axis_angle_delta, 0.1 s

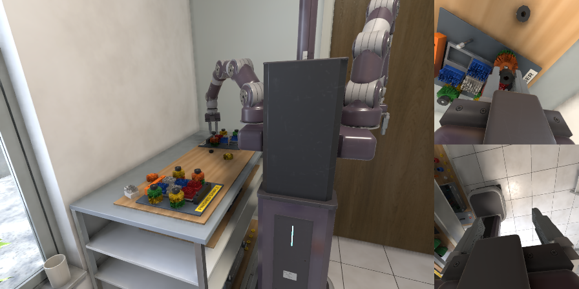R 307 -277 191, 0 0 -100, 0 -100 0, 94. L 420 545 112, -1 0 -100, -35 94 0, 28. Base. Camera -877 -32 494, 87 38 -31, 38 -92 -5

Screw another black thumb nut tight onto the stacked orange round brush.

right position: -0.1 0.0 0.0
left position: 0.2 0.0 0.0; rotation: 0.09 -0.99 0.05 0.3; gripper: 0.0
base: 0.0 0.0 0.0
